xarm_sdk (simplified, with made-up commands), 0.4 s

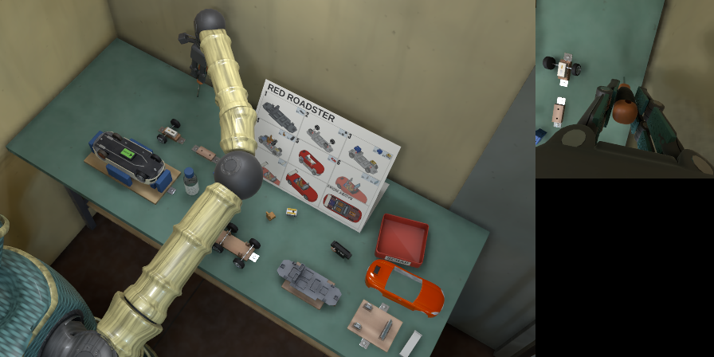R 950 41 919, 3 21 -98, 99 -12 0, 29. Camera -39 -687 2355, 45 22 -87, 47 -88 1
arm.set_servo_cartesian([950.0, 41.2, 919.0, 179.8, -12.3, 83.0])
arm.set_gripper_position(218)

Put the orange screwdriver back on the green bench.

arm.set_servo_cartesian([947.5, 14.3, 909.0, 179.7, -8.5, 83.0])
arm.set_gripper_position(194)
